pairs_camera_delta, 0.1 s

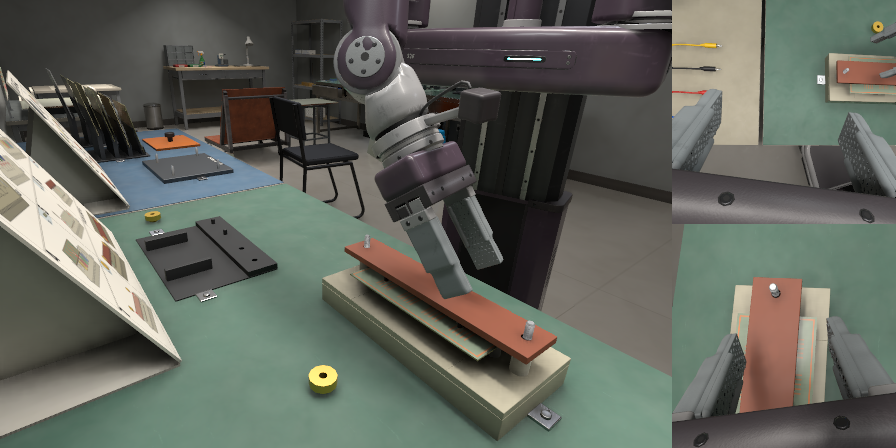R 132 44 402, 43 90 -4, -65 29 -70, 66. L 393 -123 232, -52 85 6, -47 -35 81, 94. Base. Camera 324, 2 -92 -39

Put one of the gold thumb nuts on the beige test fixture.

R: position x=-14 y=+3 z=-2 rotation rx=+2.4 ry=-8.9 rz=-0.7 | L: position x=+0 y=+0 z=+0 | base forward=+0 left=+0 turn_left=+0.0
